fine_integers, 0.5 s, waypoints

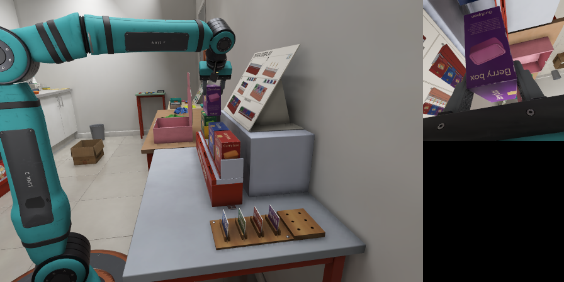R 498 381 316, -14 59 -79, -98 -22 0, 53. Camera 563 -544 399, -8 95 -29, 100 7 -2
49797,38134,31591,-20691,16543,7033,5331

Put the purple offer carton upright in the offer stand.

49977,39074,23147,-20602,16537,7126,4358
